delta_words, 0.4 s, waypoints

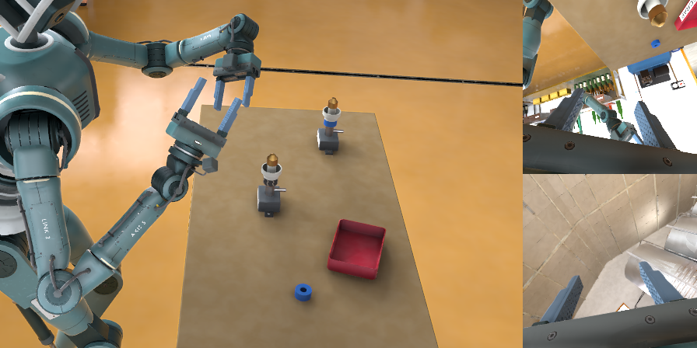R -38 741 1328, 43 -76 48, 80 57 19, 80. L -13 909 1587, -9 58 -81, 83 -40 -39, 72. Base. Camera 1997, 4 57 82, 100 -6 0

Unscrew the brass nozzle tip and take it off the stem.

R right 27 down 61 away 35 tipnear 17 cw 5 tipleft 8 L right 30 down 18 near 21 tipaway 15 cw 14 tipright 15 B500500500
